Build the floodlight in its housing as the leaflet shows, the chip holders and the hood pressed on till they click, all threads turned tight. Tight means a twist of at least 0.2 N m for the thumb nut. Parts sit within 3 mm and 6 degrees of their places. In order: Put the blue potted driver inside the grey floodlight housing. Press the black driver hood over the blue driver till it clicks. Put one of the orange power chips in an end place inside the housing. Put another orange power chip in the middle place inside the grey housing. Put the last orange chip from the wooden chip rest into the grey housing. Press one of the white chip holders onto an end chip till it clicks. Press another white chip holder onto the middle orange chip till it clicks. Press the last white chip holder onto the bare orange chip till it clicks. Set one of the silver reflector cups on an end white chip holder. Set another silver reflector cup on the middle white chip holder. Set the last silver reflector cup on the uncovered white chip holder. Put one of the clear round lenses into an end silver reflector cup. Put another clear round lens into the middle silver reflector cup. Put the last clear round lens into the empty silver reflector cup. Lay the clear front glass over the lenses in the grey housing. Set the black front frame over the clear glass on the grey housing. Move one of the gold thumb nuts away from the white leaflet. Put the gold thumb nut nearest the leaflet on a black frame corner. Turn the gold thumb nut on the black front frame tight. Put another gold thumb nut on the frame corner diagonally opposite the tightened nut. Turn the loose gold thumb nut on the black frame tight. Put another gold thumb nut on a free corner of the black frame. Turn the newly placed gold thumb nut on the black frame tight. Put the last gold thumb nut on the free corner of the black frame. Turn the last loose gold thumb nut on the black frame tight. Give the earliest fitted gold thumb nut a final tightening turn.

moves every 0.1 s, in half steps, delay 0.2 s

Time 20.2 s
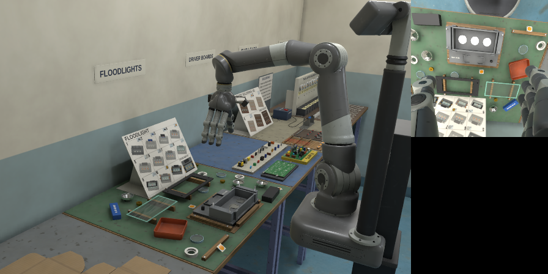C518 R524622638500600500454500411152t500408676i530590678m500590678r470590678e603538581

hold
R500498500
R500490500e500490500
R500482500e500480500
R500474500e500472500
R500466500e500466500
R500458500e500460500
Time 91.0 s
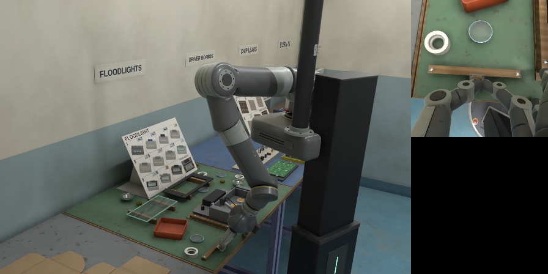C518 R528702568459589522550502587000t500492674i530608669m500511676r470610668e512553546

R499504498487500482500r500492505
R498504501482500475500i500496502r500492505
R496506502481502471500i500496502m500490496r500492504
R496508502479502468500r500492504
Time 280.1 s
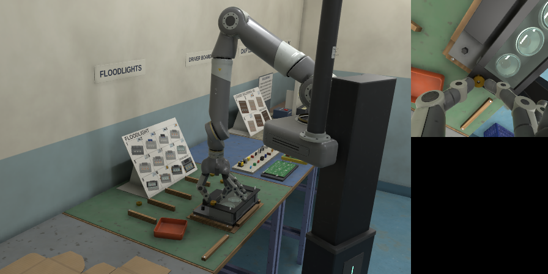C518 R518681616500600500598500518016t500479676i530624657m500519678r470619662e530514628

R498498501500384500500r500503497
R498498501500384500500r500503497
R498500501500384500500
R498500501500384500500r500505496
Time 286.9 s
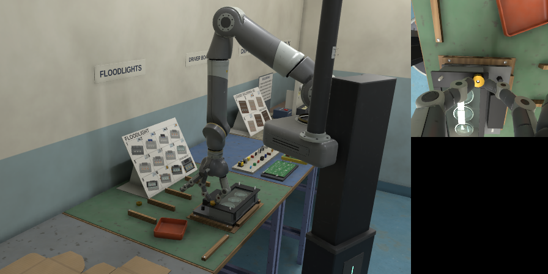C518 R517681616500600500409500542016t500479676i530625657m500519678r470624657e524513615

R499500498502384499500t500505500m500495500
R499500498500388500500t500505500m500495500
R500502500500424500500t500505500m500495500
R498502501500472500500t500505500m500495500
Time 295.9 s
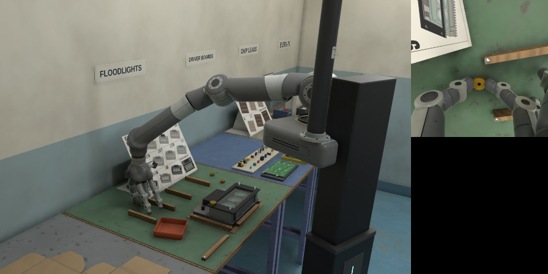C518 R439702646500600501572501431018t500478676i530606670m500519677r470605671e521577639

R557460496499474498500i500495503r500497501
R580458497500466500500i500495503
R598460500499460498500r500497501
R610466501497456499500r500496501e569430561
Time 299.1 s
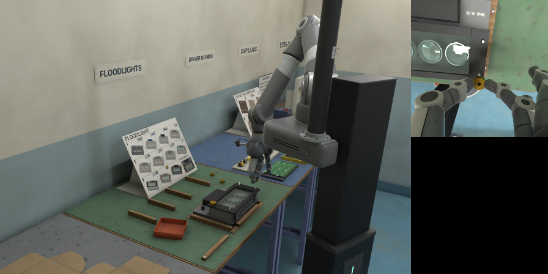C518 R564676658500600500546500589018t500478676i530595676m500519677r470594676e611521673

hold
hold
hold
hold
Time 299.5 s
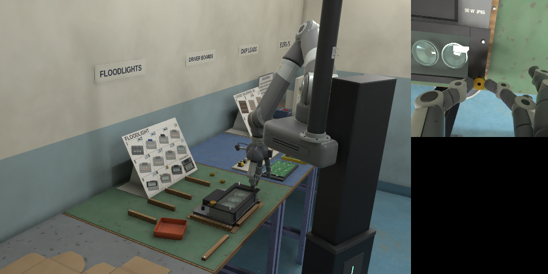C518 R564680658500600500546500589018t500478676i530595676m500519677r470594676e611525675

R502504499
R502506499
R503508501
R501510502
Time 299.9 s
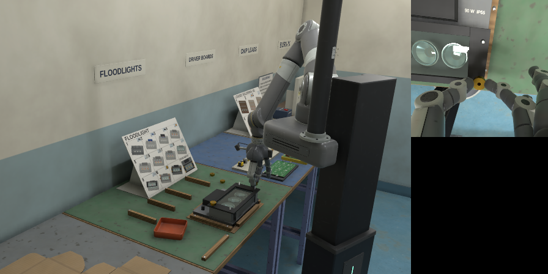C518 R564680658500600500546500589018t500478676i530595676m500519677r470594676e611526675

hold
hold
hold
R500504500t500514495m500482493r500501500
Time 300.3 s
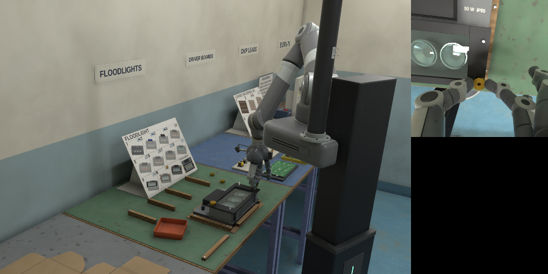C518 R564682658500600500546500589018t500478676i530595676m500519678r470594676e611527676

R500508500t500513495m500483493
Rt500504498m500494498
Rt500499500m500501500r500499500
Rt500497500m500502500
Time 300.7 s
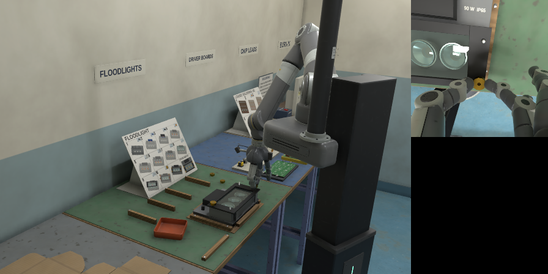C518 R565683658500600500546500589018t500478675i530595676m500519678r470595676e611528676

Rt500496500m500503500
hold
Ri500502499m500503500r500502499
Ri500507497r500507497
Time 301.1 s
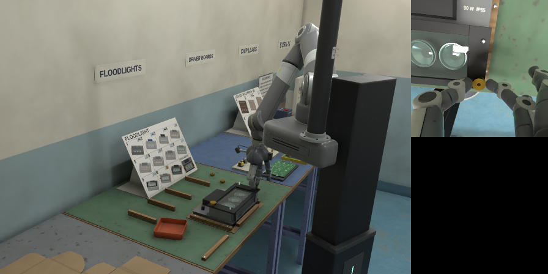C518 R564683658500600500546500589024t500475676i530595676m500522678r470594676e611528676

R500498500i500517491r500515492
R500488500i500517490m500501500r500521488
R498480501500492500500t500503500i500523484m500496500r500524484
R498486501500458500500t500504500e492482493
R498496501500422500500e485488496
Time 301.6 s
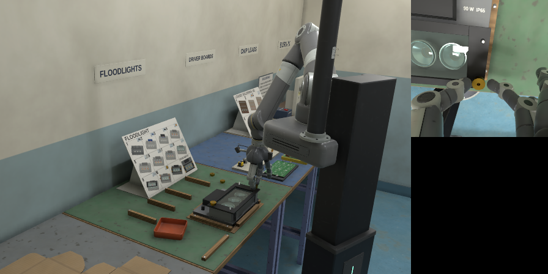C518 R564682658500600500546500589028t500473675i530608670m500524678r470607669e611527676

R498502501500406500500t500504500m500497500
R498500501499402498500t500502500m500496499e470486496
R497500499499402498500t500500501m500500501
R499500498500402500500t500503499i500501499m500494498
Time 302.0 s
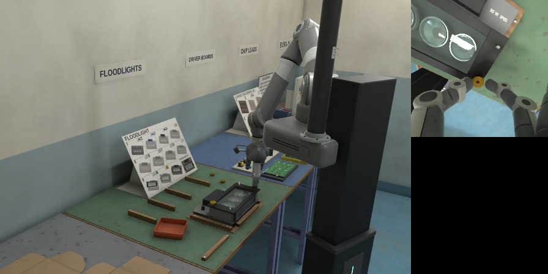C518 R564680659500600501498499600020t500477675i530623659m500520678r470624658e607523674

R499500498500400500500t500501500i500502498m500500501e468484492
R499498498499398498500t500506498i500500499m500492497r500498501e467486491
R499500498499398498500t500499501i500502498m500501501r500501499
R499500498500396500500t500503501m500496501r500501499
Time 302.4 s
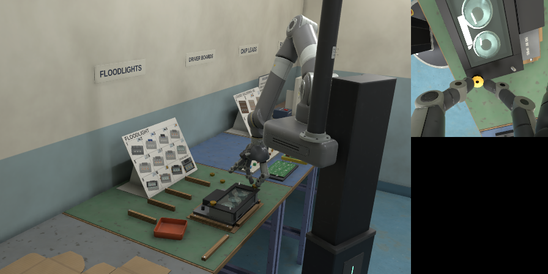C518 R564680658500600501430500571014t500479675i530623659m500516677r470624657e600520673

R499500498500392500500t500503501e452482486
R499500498499388498500m500496500e450484485
R501500497499386498500t500505500m500494500
R500500500500412500500t500505500m500494500
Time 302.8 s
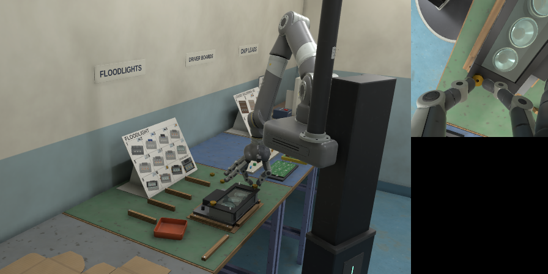C518 R564680658500600501400500498010t500481676i530621660m500514678r470625657e591517670

R500500500500458500500t500505500
Rt500505500m500501499
Rt500506497i500502498m500489495r500498502
R500502500500528500500t500512494i500498502m500478489r500493506
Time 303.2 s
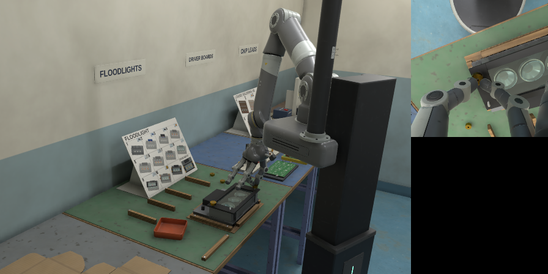C518 R563680658500600500420500440002t500485676i530622660m500510679r470625657e582514667

R499502498500572500500t500517490i500494505m500468483e535512515
R500502500500604500500t500518491i500492506r500492506e553516520
R501502502500614500500i500492506r500492506e560520521
R502502499500612500500i500494504r500492506
